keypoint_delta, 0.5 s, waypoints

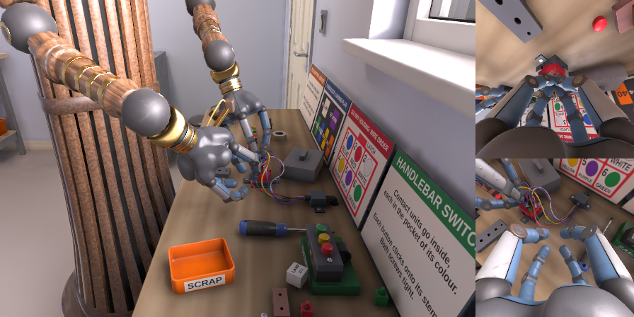R 4 370 674, 58 70 43, 2 51 -86, 36, tips 0 -28 178, 28 0 179, 0 28 178, -28 0 179. L 46 383 835, 34 89 -31, 1 33 95, 3, tips 0 10 178, 11 -1 179, 0 -12 179, -12 0 179. Base. Camera 1275, -1 43 90, 100 1 0

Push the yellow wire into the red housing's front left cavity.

R500500500499497504500502496t500499500i500500500m499501500r499501500 L500519501499498496499501505t500495497i492501495m500509496r509499495 B500499500
